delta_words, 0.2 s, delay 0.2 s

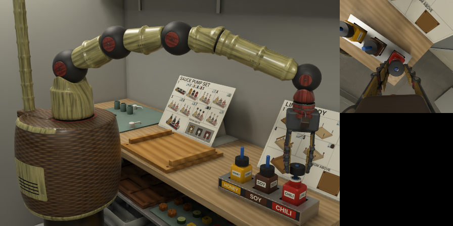R 397 496 1132, 0 100 0, 98 1 -19, 46. Base. Camera 664, 0 28 96, 100 0 0

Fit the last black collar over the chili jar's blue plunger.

R down 4 ccw 3 close 7 B500500500
